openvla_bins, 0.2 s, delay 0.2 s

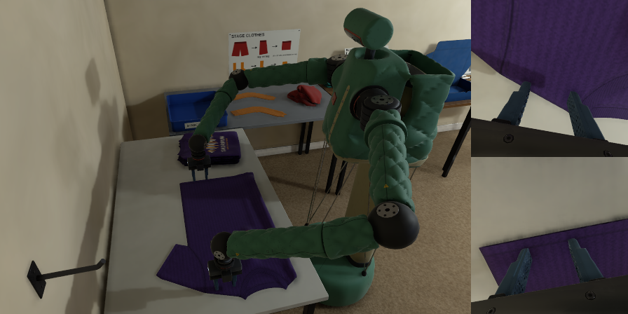R -181 106 1659, 0 82 57, 97 -13 19, 52. L -37 456 1156, 0 82 57, 97 -13 19, 52. Base. Camera 1068, 0 -82 -57

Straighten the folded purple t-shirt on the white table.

128 130 128 128 128 128 120 127 130 129 128 128 128 119 128 128 128
